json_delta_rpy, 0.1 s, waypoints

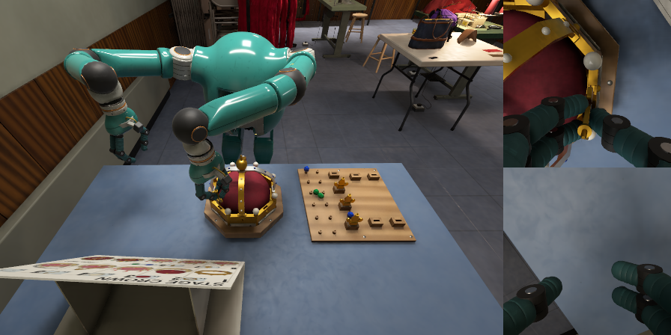R 495 -270 972, -1 0 -100, 94 -34 -1, 40, tips 0 -29 145, 12 28 146, -12 28 146. L 606 7 939, -9 7 -99, 77 -63 -11, 0, tips 0 9 145, 12 -7 147, -12 -8 147. Base. Camera 988 157 1421, -71 -10 -70, -12 99 -2

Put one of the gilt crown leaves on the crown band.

{"right": {"position": {"x": -0.2, "y": 0.0, "z": -0.2}, "thumb": {"thumb_x": 0.0, "thumb_y": -0.1, "thumb_z": 0.0}, "index": {"index_x": 0.0, "index_y": 0.1, "index_z": -0.1}, "middle": {"middle_x": 0.0, "middle_y": 0.1, "middle_z": -0.1}}, "left": {"position": {"x": -0.1, "y": 0.0, "z": -5.6}, "rotation": {"roll": -0.1, "pitch": 0.0, "yaw": 0.0}, "grip": 0.01, "thumb": {"thumb_x": 0.0, "thumb_y": -9.6, "thumb_z": -4.1}, "index": {"index_x": 0.0, "index_y": 6.4, "index_z": -2.9}, "middle": {"middle_x": 0.0, "middle_y": 6.4, "middle_z": -2.9}}, "base": {"forward": 0.0, "left": -0.6, "turn_left": 0.0}}
